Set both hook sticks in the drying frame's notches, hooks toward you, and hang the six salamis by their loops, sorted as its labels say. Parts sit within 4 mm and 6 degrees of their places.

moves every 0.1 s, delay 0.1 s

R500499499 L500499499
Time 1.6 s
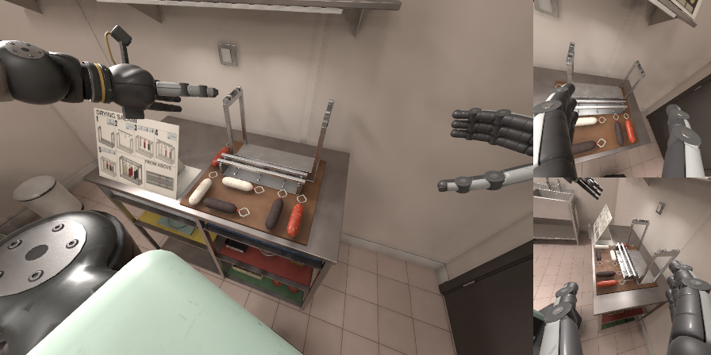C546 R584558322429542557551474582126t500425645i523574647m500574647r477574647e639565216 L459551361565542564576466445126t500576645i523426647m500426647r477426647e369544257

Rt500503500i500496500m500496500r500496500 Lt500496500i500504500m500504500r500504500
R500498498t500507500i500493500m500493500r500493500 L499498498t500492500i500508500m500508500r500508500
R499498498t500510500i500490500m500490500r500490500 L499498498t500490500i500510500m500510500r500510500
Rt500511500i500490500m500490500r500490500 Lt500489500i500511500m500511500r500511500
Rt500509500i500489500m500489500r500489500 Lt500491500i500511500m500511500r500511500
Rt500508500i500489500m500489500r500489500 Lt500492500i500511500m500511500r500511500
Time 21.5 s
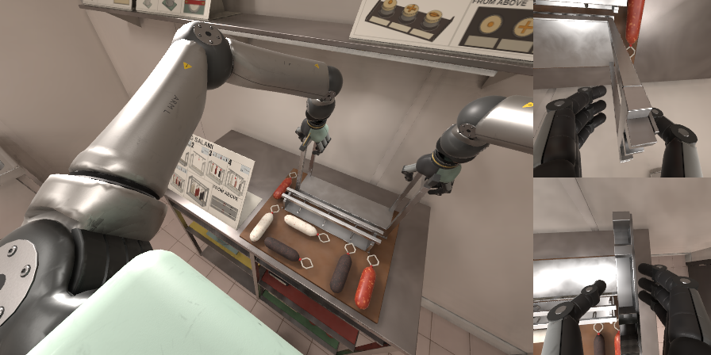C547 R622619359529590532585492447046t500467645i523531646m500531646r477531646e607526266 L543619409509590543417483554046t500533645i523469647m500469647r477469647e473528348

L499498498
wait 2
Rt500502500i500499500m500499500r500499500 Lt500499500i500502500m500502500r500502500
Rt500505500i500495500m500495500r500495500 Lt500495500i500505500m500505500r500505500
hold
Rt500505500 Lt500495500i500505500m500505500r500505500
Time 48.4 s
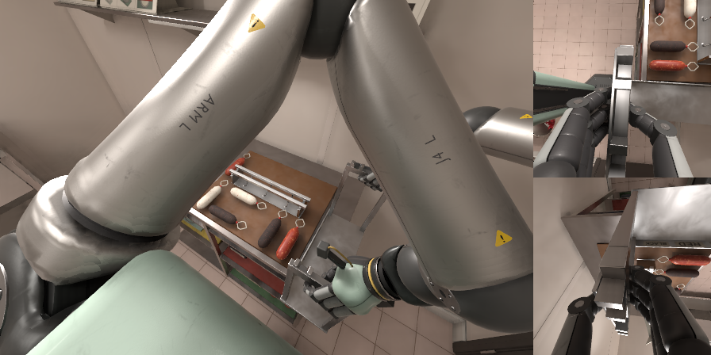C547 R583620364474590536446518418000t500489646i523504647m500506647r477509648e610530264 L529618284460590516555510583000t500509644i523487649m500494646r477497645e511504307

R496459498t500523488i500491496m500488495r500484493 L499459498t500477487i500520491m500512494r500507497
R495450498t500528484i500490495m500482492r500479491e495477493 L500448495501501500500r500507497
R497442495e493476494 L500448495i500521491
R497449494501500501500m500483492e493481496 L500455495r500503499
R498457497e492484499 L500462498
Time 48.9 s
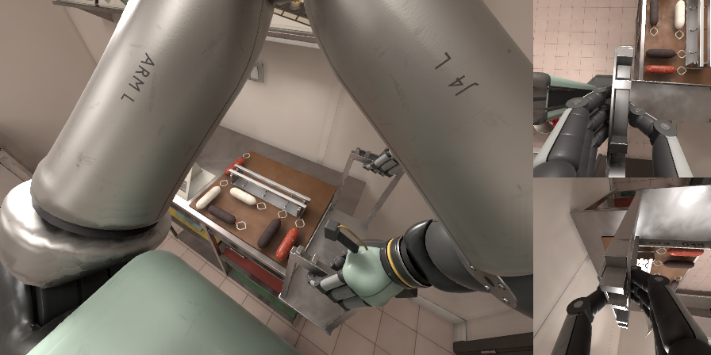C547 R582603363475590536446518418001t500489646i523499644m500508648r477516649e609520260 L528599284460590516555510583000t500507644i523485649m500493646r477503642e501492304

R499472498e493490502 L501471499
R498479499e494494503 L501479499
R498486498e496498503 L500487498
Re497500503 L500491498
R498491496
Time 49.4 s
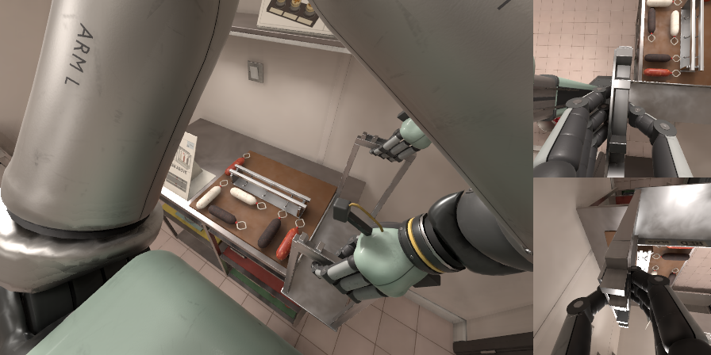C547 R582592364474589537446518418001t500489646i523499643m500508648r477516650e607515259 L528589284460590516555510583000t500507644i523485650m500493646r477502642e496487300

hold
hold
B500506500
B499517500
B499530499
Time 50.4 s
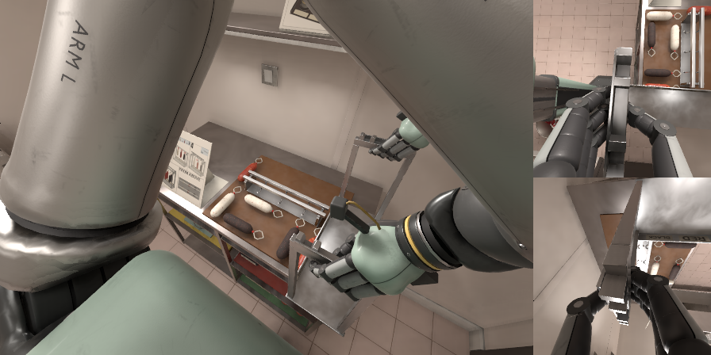C547 R582591364475589537446518418001t500489646i523497643m500507648r477517650e606515259 L528589284460590516555509583000t500507644i523484650m500493646r477503642e494487302

B497564499
B497559500
B498555500
B498547500
B498538500
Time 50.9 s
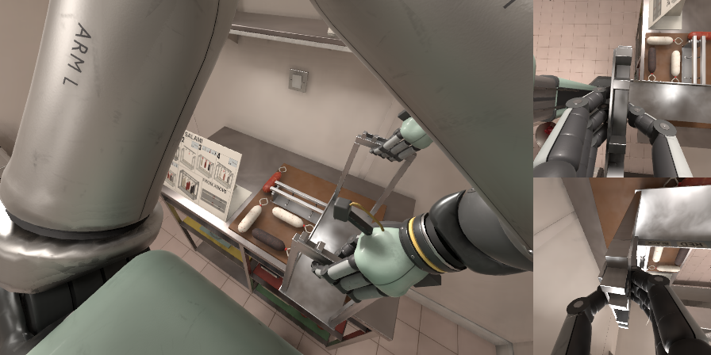C547 R583591363474589537446519418001t500489646i523499644m500507648r477516649e608515258 L529589284460590516555510583000t500507644i523485650m500493646r477502643e497487300

B499528500
B499515500
hold
hold
hold
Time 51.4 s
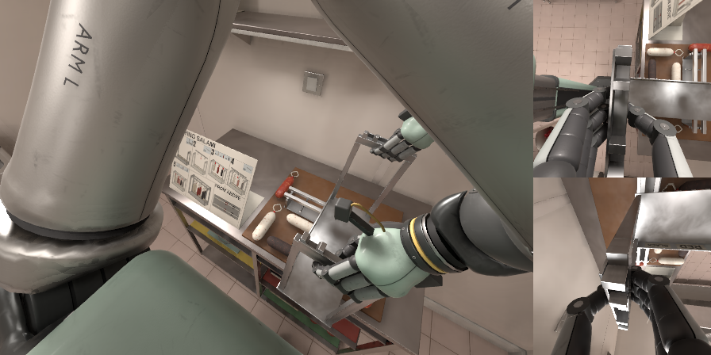C547 R583591363474589537446519418001t500489646i523499644m500507648r477516649e609515257 L529589283460590516555510583000t500507644i523486649m500493646r477502643e498487299

hold
hold
hold
hold
hold
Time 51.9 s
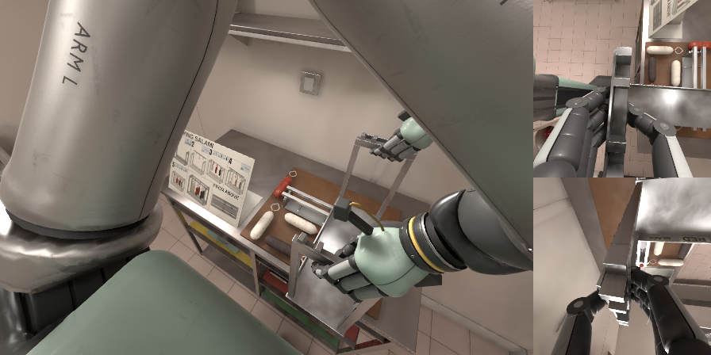C547 R582591364474589537446518418000t500489646i523497643m500507648r477517650e606515259 L529589284460590516555509583000t500506643i523485650m500493646r477503642e495487301

hold
hold
R503492495500502500500 L498492500500502500500
R507491496500505500500 L495491506500505500500
R513491497500509500500 L492492514500509500500
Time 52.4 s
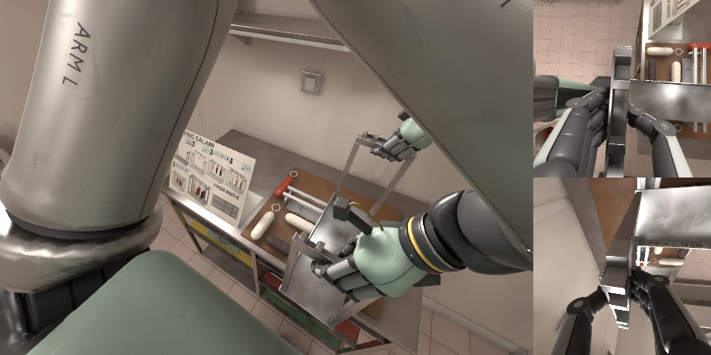C547 R583591363475589537446519418000t500489646i523499644m500507648r477516649e607515258 L528589284460590516555510583000t500506643i523485650m500493646r477502643e495486301

R517490497501512500500 L489492522501512500500
R520491496501514500500 L487492528501514500500
R521491495500515501500 L487492531501516500500
R520491494500516501500 L488492532501516500500
R520491493501517501500 L490491533501517500500
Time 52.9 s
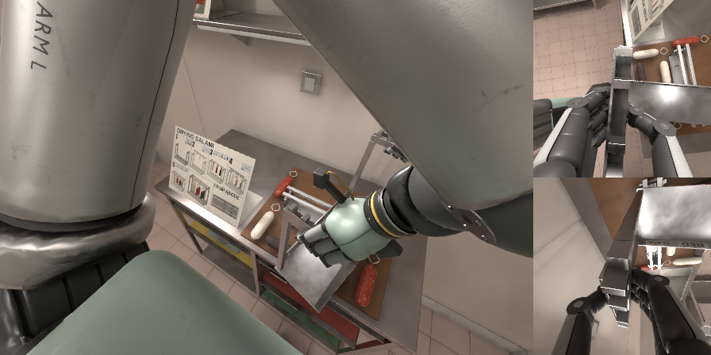C547 R594591363484589542429519432000t500489646i523499644m500507648r477516649e610516255 L523589298465590524572509569000t500506643i523485650m500493646r477502643e487483303

R520490491501517500500 L492491534501517501500
R519490490501516500500 L493491535501517501500
R517490489501516501500 L494491536501516500500e483498507
R515491489500516501500 L494491537501516500500e483499508
R513491489500516500500 L495491537501517500500e484501508
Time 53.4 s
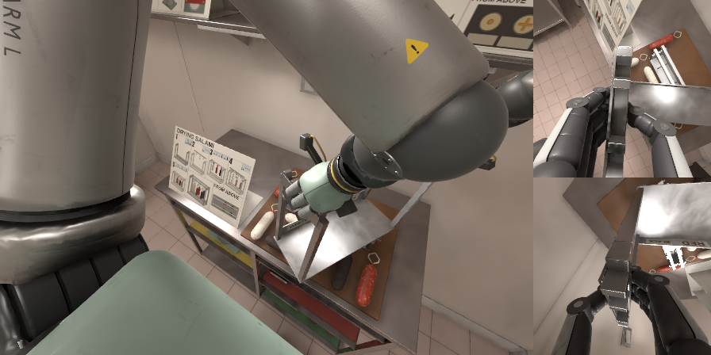C547 R605591360497589545412519456000t500489646i523499644m500507648r477516649e614516251 L518589318473591533589510545000t500506643i523485650m500493646r477502643e476482308

R512491489501517500500 L496491539502517500500e485502508
R510490488501517501500 L498491538502516500500e486502508
R509490487501516501500 L499490538502517500500e485508516
R508491487501516500500 L501490538502517500500e484513522
R507492486501516500500 L502490539501517500500e485513519
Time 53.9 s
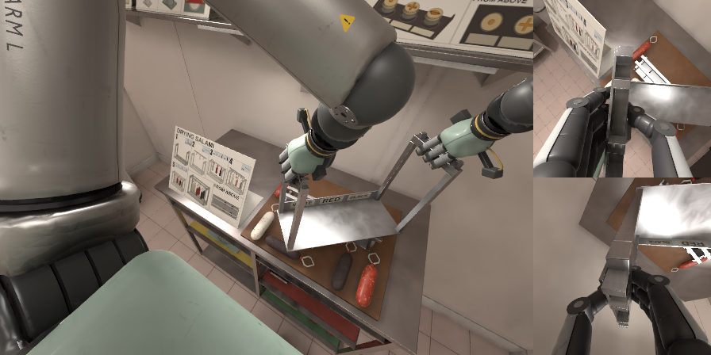C547 R612591356509589544404519481000t500490646i523499644m500507648r477517649e616515248 L518589338483591539598510519000t500506643i523486650m500493646r477502643e466483315

R505492487501516501500 L503490539501516500500e488511515
R504491486501516501500 L505490539502516500500e488516520
R502491485500516500500 L506490538502517500500e489517520
R501492486500517500500 L508490538502517499500e490518519
R500492487501517500500 L509489538502516499500e493519518
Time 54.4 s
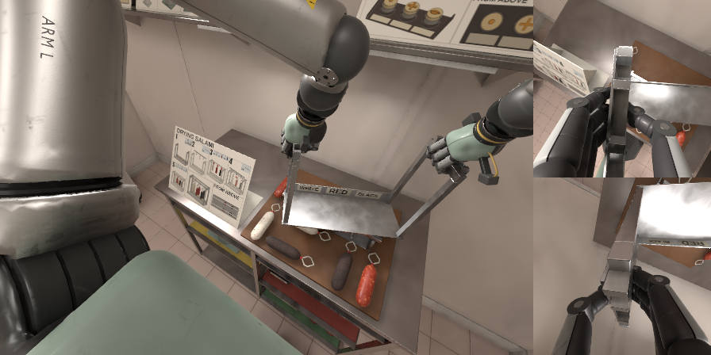C547 R616591350522589540403519512000t500490645i523499644m500508648r477517649e615514248 L521589363496591541599510486000t500507644i523486650m500493646r477502643e457492326

R499492489501516500500 L511489538502516500500e497521519
R501492493501514501500 L514489537502515499500e503521517
R504492498501513501500 L517489537502513499500e508521516
R509493505501510500500 L520490537502510499500e516521515
R513492512501508500500 L522489536502508499500e524516510
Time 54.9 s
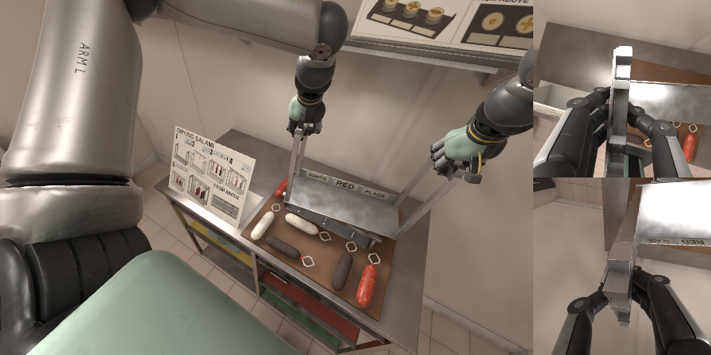C547 R617591348532589533409518538000t500491645i523499644m500508648r477518650e611513252 L529589385507591540591510461000t500507644i523486650m500493646r477503643e455503336

R515493515501508500500 L523489535503508499500e528516508
R515493515501507500500 L524488535503507499500
R513495513501506500500 L521491530502506499500
R511499509501506500500 L518495525503506498500e527525509
R507507504501504500500 L512502516503504498500e520527510
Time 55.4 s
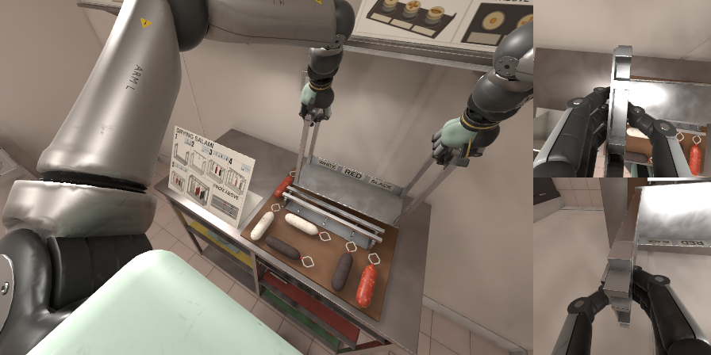C547 R624592358536589528415519549000t500491645i523500644m500508648r477518650e603517262 L541591406512591539586510450000t500507644i523486649m500493646r477503642e468512339

R504514501501502500500 L506510507502502499500e516519505
R503519497 L503515501502502499500e513515504
R501522494 L501517497e509516505
R501521493 L500517496e507516505
R501520494 L500515496e507514504
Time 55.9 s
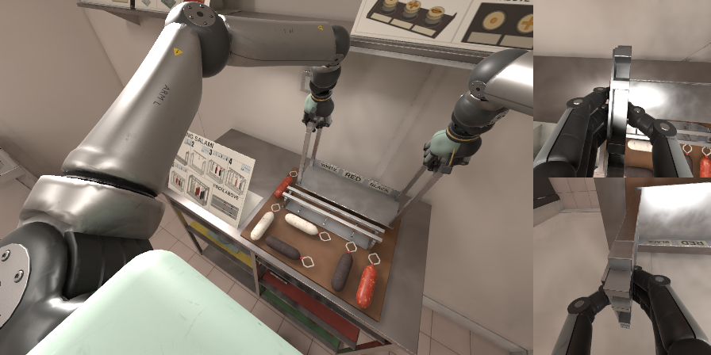C547 R627605361537589527417519552000t500492645i523500644m500508648r477518650e602525267 L545603412514591539584510447000t500507644i523486649m500493646r477503643e472523344

R501516495 L500511497e507512503
R500512495 L499508497e507512503
R500507494 L500503497e507510502
R500504493 L499499496e508506501
R501504492t500520489r500478491 L502496494e507505500
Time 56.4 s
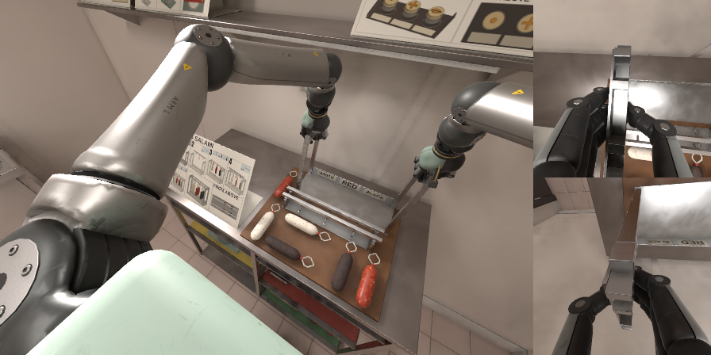C547 R627616362537589527417518552000t500494644i523500644m500507648r477517649e603531268 L545615413513591539584510447000t500507643i523486650m500493646r477503642e473529346

R502504492 L503496494e508505500
Rt500519489i500496498r500481492 Le508505499
R502501493r500483493
hold
hold
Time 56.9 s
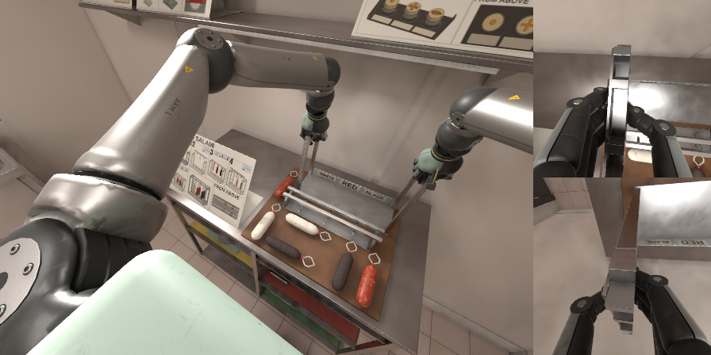C547 R628618363537589528417518552000t500497643i523495642m500508648r477512648e604533270 L546616414514591540584510447000t500506643i523486649m500493646r477503642e474530347

R499492496500500500500 L499491495500500500500
hold
hold
Rr500484493 L500491495
R497491495 L498490494500500500500
hold
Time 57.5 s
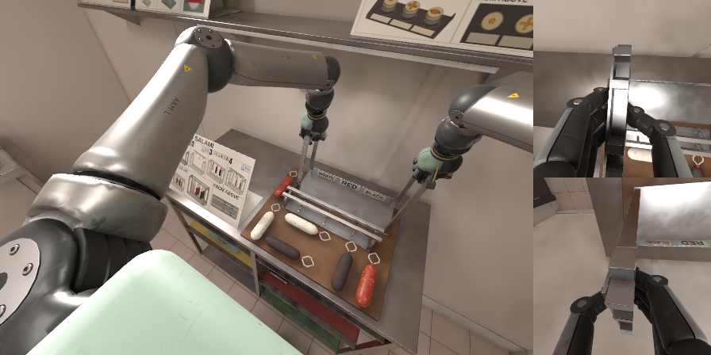C547 R627617363536589527416518552000t500497643i523495642m500508648r477512648e603532270 L545616413513591539585510448000t500506643i523487649m500493646r477503642e473529347

L498490495
Rt500517489m500484492 Lm500511494
R497491494501500500500 Lt500482489m500511495
R498497495t500512492m500489495r500487495 L498497496t500487492i500515494m500508496
Rt500503497i500499500m500498499r500496499 Lt500497497i500505498m500502499r500501499
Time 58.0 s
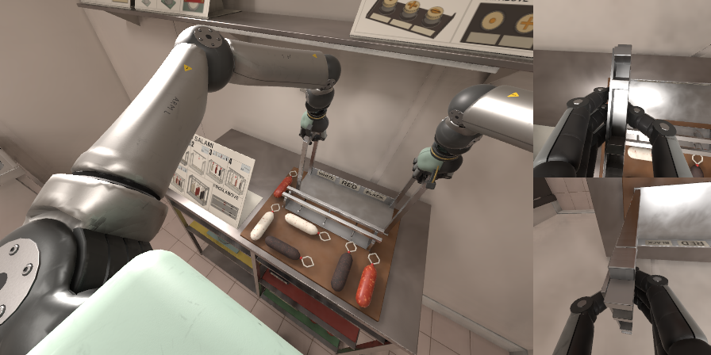C547 R626617362537589527416519552000t500497643i523496642m500508648r477512648e603532269 L544616413513591539585510448000t500506643i523487649m500493646r477503642e472529346

Rt500497500i500501500m500503501r500501500 Lt500502500i500499500m500498501r500499500
Rt500497500m500503501 Lt500503499m500497500
Rt500497499m500503500r500501499 Lt500502500i500498500r500498501
Rt500498499i500501500 Li500499500m500497500r500498500
Rt500498500i500503500m500503500r500501499 Lt500501499i500497499m500496500r500496500
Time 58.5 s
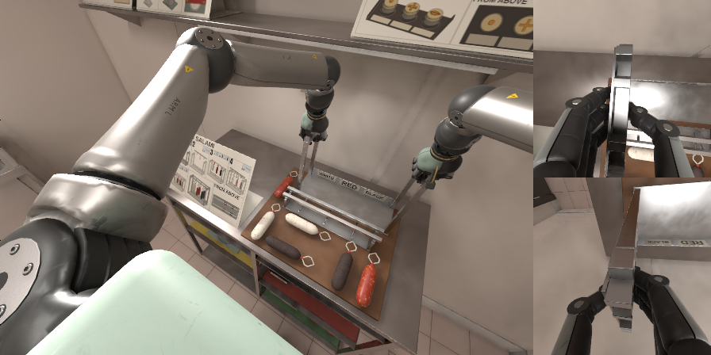C547 R627617363537589528417519552001t500493643i523497643m500511649r477516649e603532271 L545616414513591539585510448002t500511643i523485649m500491646r477502642e474530348

Rt500493500i500511501m500506499r500503498 Lt500505500i500495498m500494500r500489502
Rt500488502i500514502m500508499r500506498 Lt500511500i500494497m500491500r500483503
Rt500486502i500519503m500509499r500509497 Lt500516502i500493498m500489501r500482504
Rt500486501i500519503m500510499r500512497 Lt500515501i500492499m500488501r500482503
Rt500487501i500517502m500510499r500512499 Lt500513501i500491500m500488501r500483502
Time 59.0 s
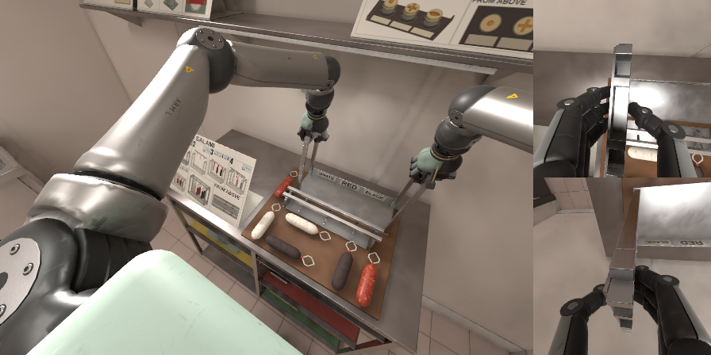C547 R627617363537589528417518552017t500483644i523510644m500518647r477521647e604533271 L545616414513591539585510448019t500519644i523479647m500482646r477488645e474530348

Rt500488500i500515501m500510499r500510501 Lt500509501i500492500m500490500r500486501
Rm500507500r500505502 Lt500506500i500495500
Rr500501501 Lt500503500
Rt500497500r500498500
R500499498 L500498498
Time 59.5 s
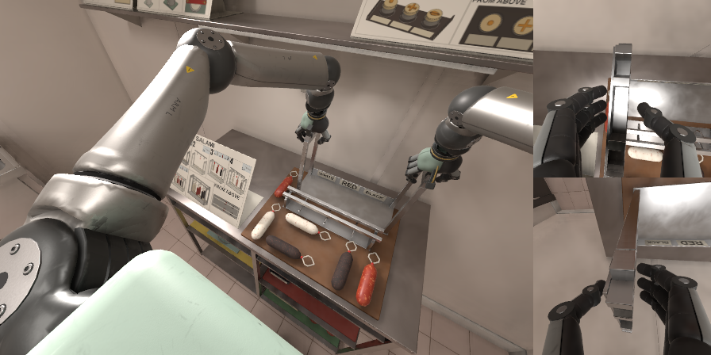C547 R627617363537589528417518552043t500469645i523530646m500530647r477534647e604533271 L545616414513591539585510448045t500532645i523469647m500469647r477470647e474530348

R501499496r500498500 L501496497501501499500
R501497493500501500500 L501493496
R497485490 L498483493501501499500
R494473488 L494473490
R492465485 L491466488
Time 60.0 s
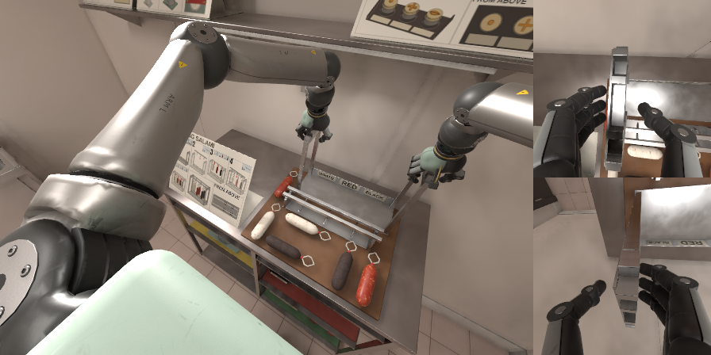C547 R627613361537589527417518553045t500468645i523531646m500530647r477531646e605531269 L545611412515590540584510446046t500532645i523469647m500469647r477469647e472528347

R490465482 L490465485
R490470476501500501500 L488469481
R491479468502500502500 L485477475500500499500
R492489458502500502500e523487466 L482487467500500498500
R491497449503500503500e528491458 L478494459499500497500
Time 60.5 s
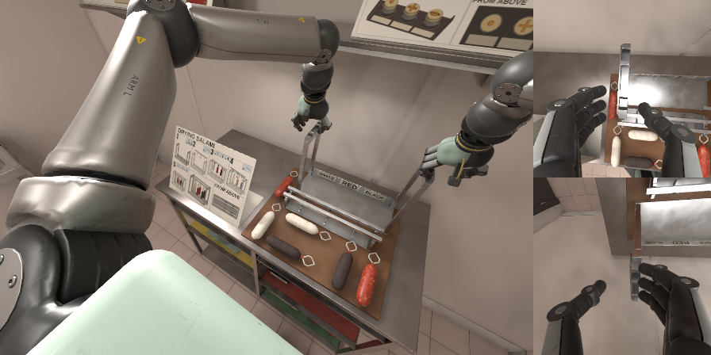C547 R622598348536589530417516553045t500468645i523532646m500531647r477531646e612520258 L538596402517590541584509446046t500532645i523469647m500469647r477469647e461518346

R490501445504500503500 L475499455499500496500
R490502444504500503500 L474501454500500496500
R490502444504500504500e522498451 L473502453500500496500
R491503446504500504500e516495451 L474503454499500496500
R491503449503500503500e513500456 L476503457499501497500
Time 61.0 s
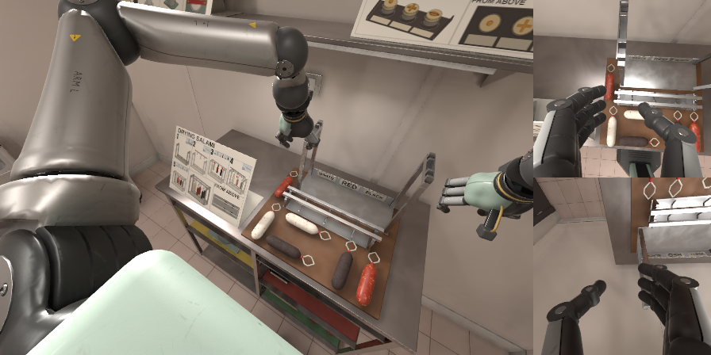C546 R617599319531588537416507554045t500468645i523531646m500531647r477531646e627517232 L525596378523588541584503446046t500532645i523469647m500469647r477469647e439518345

R491503455503500503500e512506460 L479502462499501497500
R494502466502500503500 L484501472499500498500
R496501478501500502500 L490501482499500499500
R498501490 L496500492
L498500498
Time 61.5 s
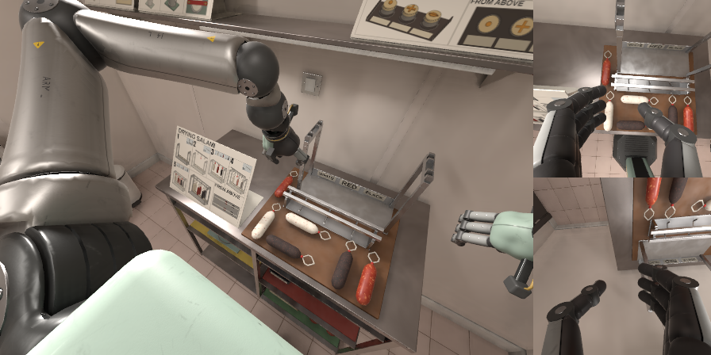C546 R613600301527587542416500554045t500468645i523531646m500531647r477531646e633519213 L517597363528587540584499446046t500532645i523469647m500469647r477469647e427519343

hold
hold
hold
hold
R500498498 L500498498
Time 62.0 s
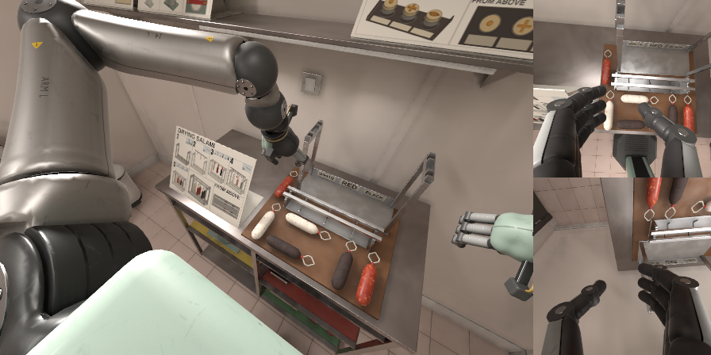C546 R613600301527587541416501554045t500468645i523531646m500531647r477531646e633520212 L516597363527588540584499446046t500532645i523469647m500469647r477469647e426519342

R500498498 L500498498
L500499498
hold
hold
hold
B498499495
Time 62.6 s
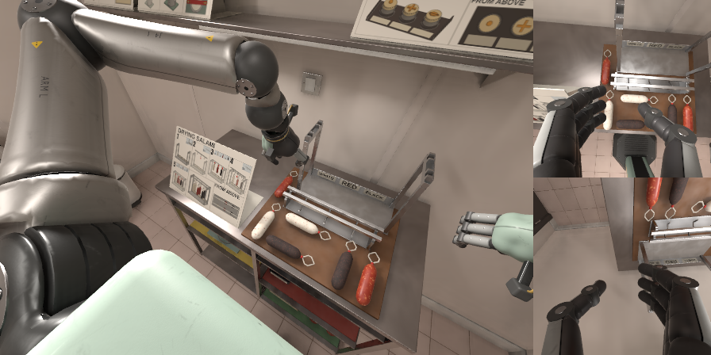C546 R614600301527587541416501554045t500468645i523531646m500531647r477531646e633519212 L516597363527588540584499446046t500532645i523469647m500469647r477469647e427519342

B492495482
B484491465
B477487451
B473485441
B472484438
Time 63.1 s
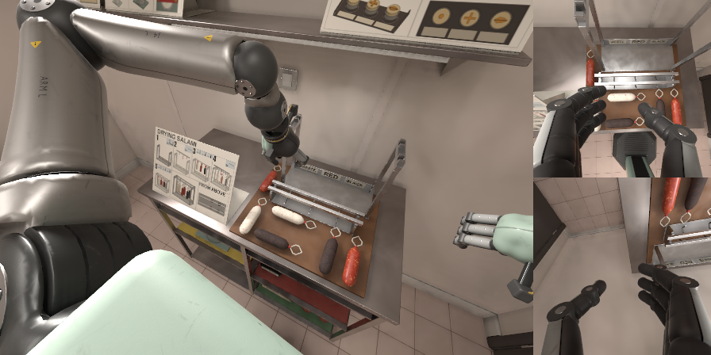C547 R614600300527587541416501554045t500468645i523531646m500531647r477531646e633519209 L516598362528588539584498446046t500532645i523469647m500469647r477469647e427519340

B474485443
B478487452
B485492466
B493497484
hold
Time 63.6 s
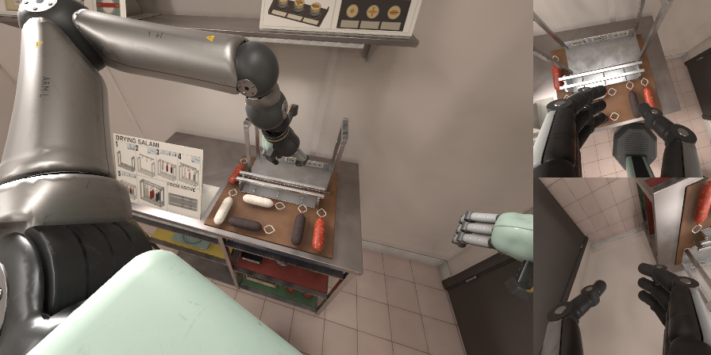C546 R613600302527587542416500554045t500468645i523531646m500531647r477531646e632520215 L516597363527587540584499446046t500532645i523469647m500469647r477469647e425519344

hold
hold
hold
hold
hold
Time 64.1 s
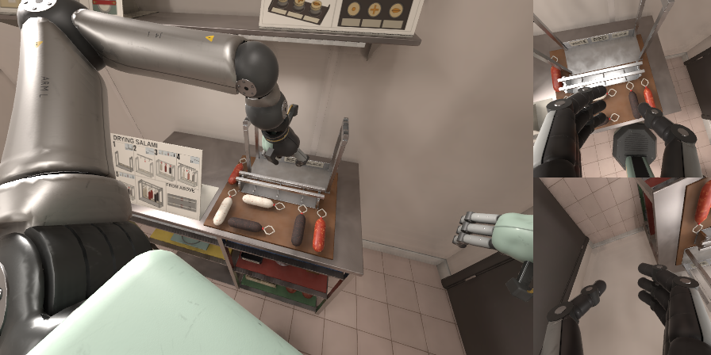C547 R613600300527587541416501554045t500468645i523531646m500531647r477531646e633519211 L516597362527588540584498446046t500532645i523469647m500469647r477469647e427519342

hold
hold
hold
L500499499
L502499498500500499500
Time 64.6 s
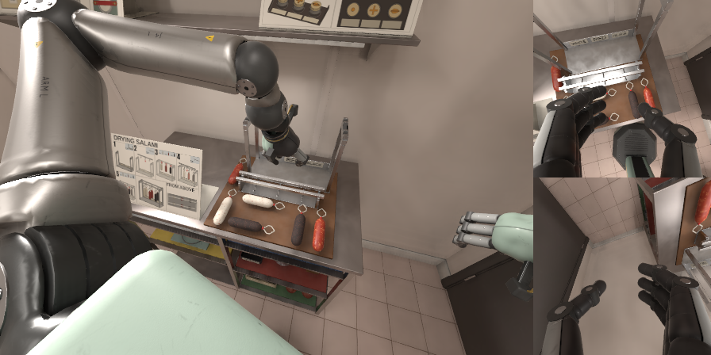C546 R614600301527587541416501554045t500468645i523531646m500531647r477531646e633520211 L516597363527588540584499446046t500532645i523469647m500469647r477469647e427519342

L506500497500499497500
L510501498500498495500
L514501499500498494500e505509506
L517502498500498493500
L520502497500497490500
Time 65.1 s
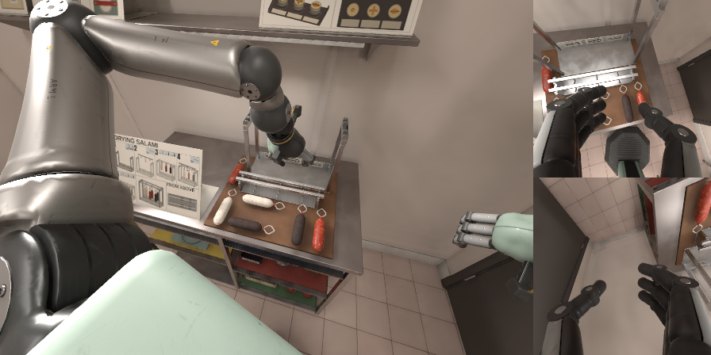C546 R614600301527587541416501554045t500468645i523531646m500531647r477531646e633519212 L522598363533585540585492448046t500532645i523469647m500469647r477469647e428521344

L523501497500496489500e505513508
L525501496499496487500e507516508
L527502496498495485500e507518508
L528501495497493484500e507521509
L530499495496492482500e508524509
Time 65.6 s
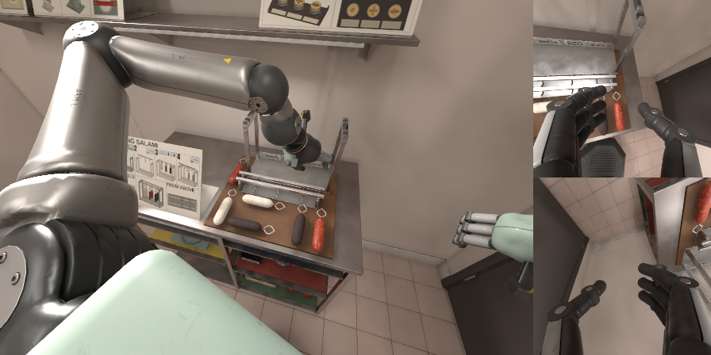C546 R613600301527587541416501554045t500468645i523531646m500531647r477531646e633520212 L536599361548577542585471456046t500532645i523469647m500469647r477469647e432528348

L531498495495491480500e507524508
L529497496494490480500e506524507
L528496496492488478500e507529507
L526494497491487477500e507532507
L523494500490485476500e505534505
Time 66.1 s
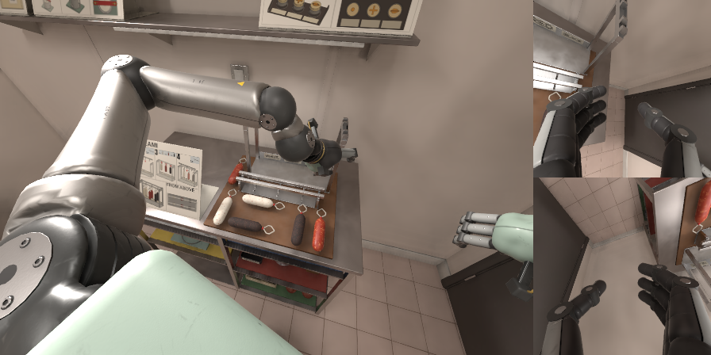C546 R613600301527587541416501554045t500468645i523531646m500531647r477531646e633519212 L553597360565560546574436479046t500532645i523469647m500469647r477469647e436541352

L519494503489483475500e504535503
L514494505487481474500e503537501
L508495508487480475500e502538500
L504496510486478474500e503538498
L502496510483476472500e505538497
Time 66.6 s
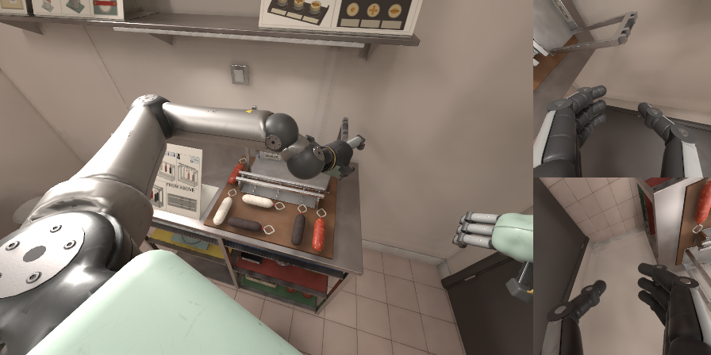C546 R613600301527587541416501554045t500468645i523531646m500531647r477531646e633519212 L562594364570540558537409518046t500532645i523469647m500469647r477469647e439560353

L503493508480475469500e510540495
L507490505476472464500e519544494
L509489501471469458500e527546490
L507494497467467456500e532546486
L500503496463464455500e535546482
